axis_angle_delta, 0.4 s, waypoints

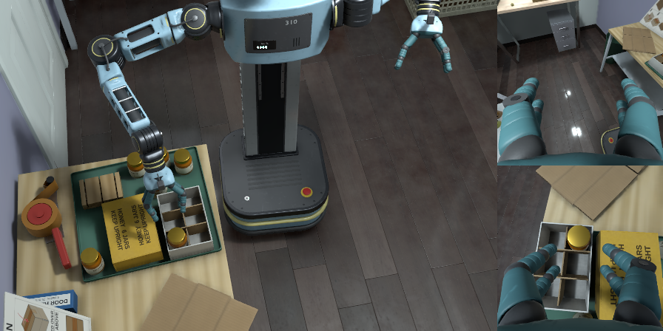R 543 -367 916, 55 13 -83, 23 -97 0, 63, tips 19 -40 131, 19 39 131, -19 40 131, -19 -40 131. L 329 367 1185, 80 -18 -57, -25 -97 -4, 112, tips 19 66 131, 19 -66 131, -19 -66 131, -19 66 131. Base. Camera 1488 -185 2547, -55 3 -84, 10 99 -3

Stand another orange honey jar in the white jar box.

right position: -13.6 -3.5 -1.4; rotation: -0.07 0.22 0.97 10.2; gripper: 6.4; thumb: 0.0 0.0 0.0; index: 0.0 0.1 0.0; middle: 0.0 0.0 0.0; ring: 0.0 0.0 0.0
left position: 0.0 0.0 0.0
base: 0.0 0.0 0.0
